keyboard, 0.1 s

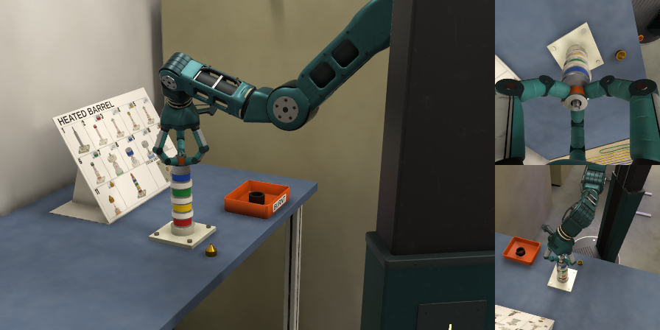R -154 468 1395, 0 100 0, 11 0 -99, 20, tips 0 -19 135, 15 9 135, -16 9 135. Base. Camera 652, 0 32 95, 100 0 0

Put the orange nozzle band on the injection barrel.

> x15 thumb 0 -1 1 index 2 1 1 middle -1 1 1
